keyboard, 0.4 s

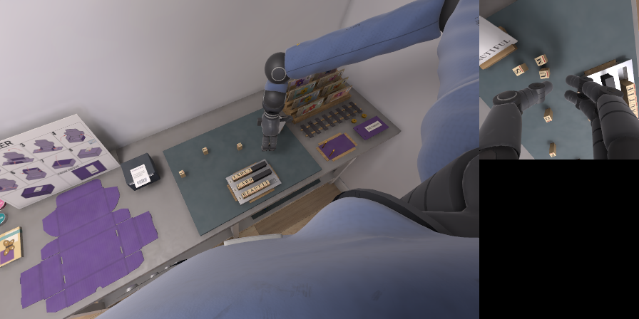R 116 800 535, 0 100 -1, 4 -1 -100, 21, tips 0 -23 176, 15 21 178, -15 21 178. Head -19 60. Camera 898, 0 87 49, 100 0 0

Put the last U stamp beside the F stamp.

> f8 w30 e9
